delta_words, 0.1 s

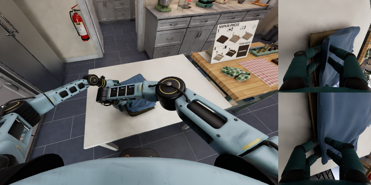R -77 569 300, 41 88 24, 77 -47 44, 3, tips 19 -12 129, 19 6 128, -19 10 129, -19 -10 130. L -156 567 444, 56 77 32, 67 -64 38, 7, tips 18 13 130, 19 -9 129, -19 -10 129, -19 12 130. Base. Head 0 54. Camera 622, 0 81 58, 100 0 0

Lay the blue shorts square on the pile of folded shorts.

R left 2 up 1 near 1 tipaway 0 open 17t500493501i500513503m500510502r500491501 L left 2 up 2 near 1 tipaway 0 open 13t500506501i500490502m500490502r500508501 B500500500 E499500
